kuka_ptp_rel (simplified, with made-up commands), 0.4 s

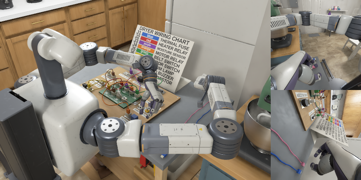R joints 95 60 -97 91 98 -32 -67, 690 -295 98, 70 -16 -70, 22 98 -1, 11, tips 15 29 124, 15 65 125, 7 44 74, -10 40 66, -21 39 60. L joints 94 4 -88 86 137 -65 -12, 326 -172 135, -60 9 -80, 15 99 0, 11, tips 15 -29 124, 15 -65 126, 6 -44 75, -10 -40 66, -21 -39 60. Torso joints 602. Base. Camera -304 -610 789, 65 50 -57, 60 -80 -2

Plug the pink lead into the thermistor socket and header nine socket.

R: PTP_REL {A1 -5.25, A2 -7.55, A3 -0.19, A4 -13.99, A5 9.96, A6 7.51, A7 -15.84}
R: GRIP(10.4)
L: PTP_REL {A1 -4.58, A2 -7.86, A3 -3.68, A4 -7.12, A5 -0.90, A6 2.68, A7 -2.48}
L: GRIP(11.1)
SET_torso({t1 -3.7})
